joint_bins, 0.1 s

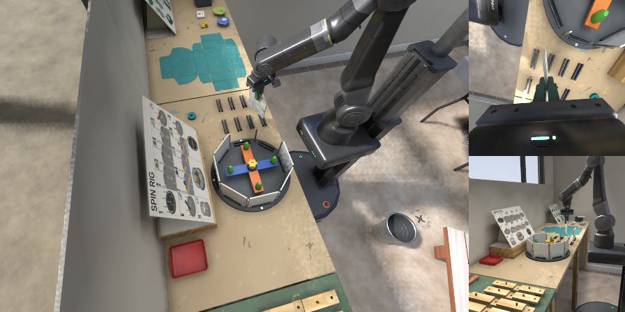R joints 23 20 106 -1 54 -130, 367 -204 201, 0 -1 -100, 95 30 0, 4. Torso joints 522. Base. Camera 692 405 917, -17 -45 -88, -95 31 2

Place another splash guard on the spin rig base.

116 123 132 128 131 129 1 128 128 128 128
